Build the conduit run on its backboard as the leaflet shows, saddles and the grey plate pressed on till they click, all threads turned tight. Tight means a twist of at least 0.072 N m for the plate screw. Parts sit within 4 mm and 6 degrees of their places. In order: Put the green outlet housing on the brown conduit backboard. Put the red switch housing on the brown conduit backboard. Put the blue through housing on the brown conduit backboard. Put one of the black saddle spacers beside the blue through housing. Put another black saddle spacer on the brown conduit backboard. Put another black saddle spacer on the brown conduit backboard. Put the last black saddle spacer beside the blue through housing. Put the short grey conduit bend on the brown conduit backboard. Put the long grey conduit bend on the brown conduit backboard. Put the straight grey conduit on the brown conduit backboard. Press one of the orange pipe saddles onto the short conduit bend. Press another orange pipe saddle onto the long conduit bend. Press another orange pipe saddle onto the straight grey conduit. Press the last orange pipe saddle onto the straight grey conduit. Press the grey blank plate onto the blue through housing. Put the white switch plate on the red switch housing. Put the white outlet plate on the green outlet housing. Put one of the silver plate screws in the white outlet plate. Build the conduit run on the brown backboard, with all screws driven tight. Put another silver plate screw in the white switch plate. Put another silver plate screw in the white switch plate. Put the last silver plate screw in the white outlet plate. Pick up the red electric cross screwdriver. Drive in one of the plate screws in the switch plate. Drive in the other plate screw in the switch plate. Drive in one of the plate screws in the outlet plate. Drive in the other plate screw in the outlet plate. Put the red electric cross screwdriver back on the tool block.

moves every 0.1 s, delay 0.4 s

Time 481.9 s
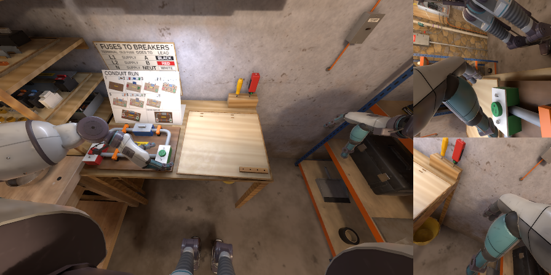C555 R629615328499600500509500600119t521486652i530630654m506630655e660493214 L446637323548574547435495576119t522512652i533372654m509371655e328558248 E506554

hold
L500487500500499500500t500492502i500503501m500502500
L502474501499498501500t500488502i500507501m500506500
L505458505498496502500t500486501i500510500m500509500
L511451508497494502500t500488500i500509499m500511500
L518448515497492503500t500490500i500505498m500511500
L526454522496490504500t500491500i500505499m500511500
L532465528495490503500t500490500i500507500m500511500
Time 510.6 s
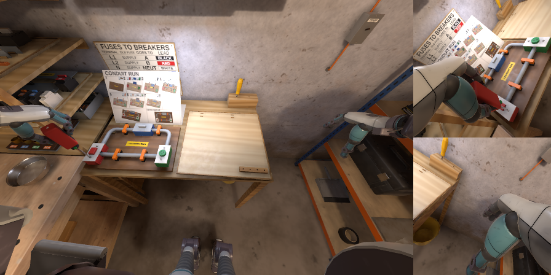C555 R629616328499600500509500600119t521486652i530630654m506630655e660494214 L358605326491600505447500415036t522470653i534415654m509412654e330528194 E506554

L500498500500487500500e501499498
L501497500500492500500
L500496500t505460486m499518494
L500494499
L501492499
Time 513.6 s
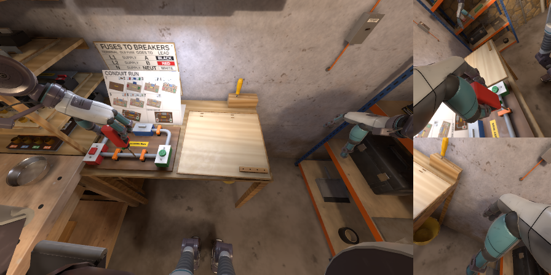C555 R629616328500600500509500600119t521486652i530630654m506630655e660494214 L418599324498599511400499494036t522471653i534416654m509412654e325536232 E506554

L533501499499518500500
L531502498499514500500e510507539
L526502499500508500500
L515501499500504500500
hold
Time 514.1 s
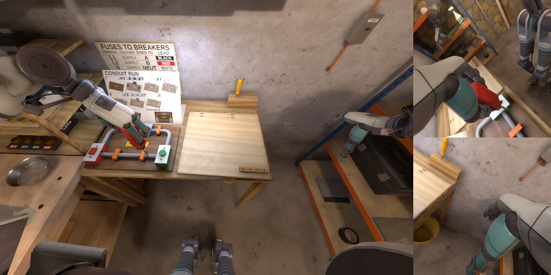C555 R629616328500600500509500600119t521486652i530630654m506630655e660494214 L434599323502599511404498529036t522471653i534416654m509412654e327542254 E506554

L500498499500500499500
hold
hold
L500501500
L501503501
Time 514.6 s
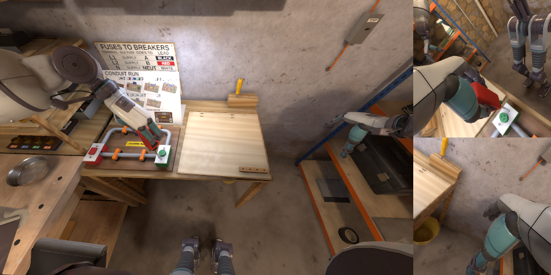C555 R629616328499600500509500600119t521486652i530630654m506630655e660494214 L444601323503599510410498543036t522471653i534416654m509412654e331545267 E506554

L501504501
L502504501
L501504501
L501504501t506460486
L500505500
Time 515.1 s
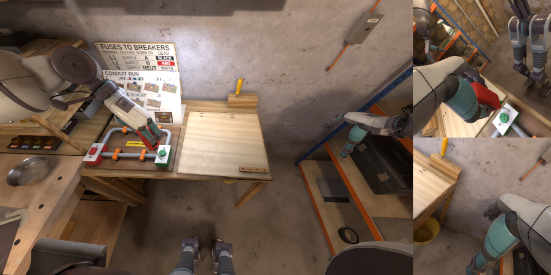C555 R629616328499600500509500600119t521486652i530630654m506630655e660494214 L444601323504599510410499543036t522471653i534416654m509412654e331545267 E506554

L500505500
L500499500
hold
hold
hold
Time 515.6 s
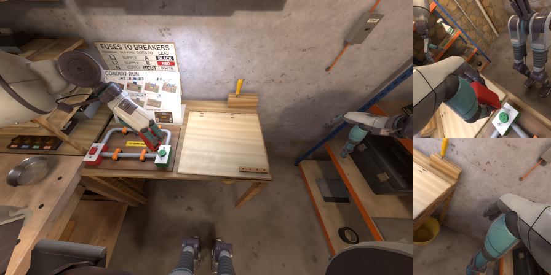C555 R629616328499600500509500600119t521486652i530630654m506630655e660494214 L445604323504599510410499543036t523471653i534416654m509412654e332545268 E506554

hold
hold
hold
L500501500
L500502500
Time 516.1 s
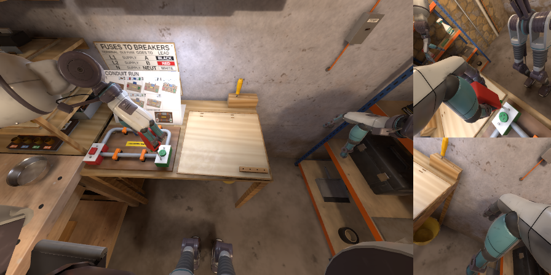C555 R629616328499600500509500600119t521486652i530630654m506630655e660494214 L445604323503599510410499543036t523471653i534416654m509412654e332545268 E506554

L500504500
Lt503460485
L500504500
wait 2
L499504500500501500500
hold
L500505500
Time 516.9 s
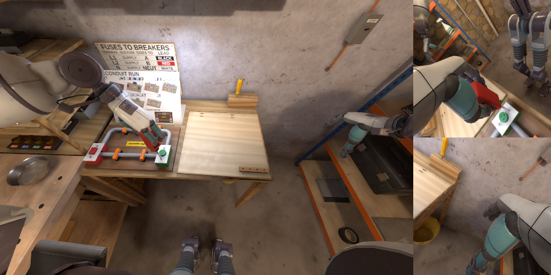C555 R629616328499600500509500600119t521486652i530630654m506630655e660494215 L445604324503599510410499543036t523470653i534415654m509412654e331546268 E506554

hold
L500504500
Lt502461486i498522493
hold
hold
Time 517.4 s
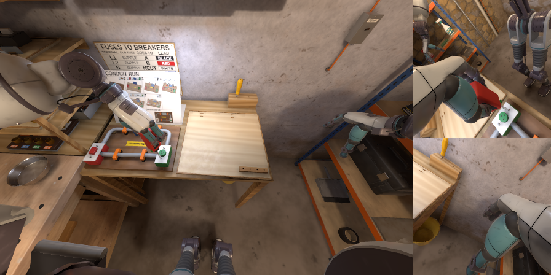C555 R629616328499600500509500600119t521486652i530630654m506630655e660494215 L445604324503599510410499543036t523470653i534415654m509412654e332546268 E506554

L499504500
hold
hold
L500505501500501500500
hold
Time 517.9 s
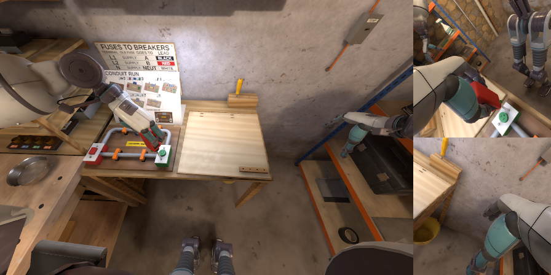C555 R629616328499600500509500600119t521486652i530630654m506630655e660494215 L445604324503599510410499543036t523470653i534416654m509412654e332546268 E506554

hold
L499504500
hold
L499505500
hold
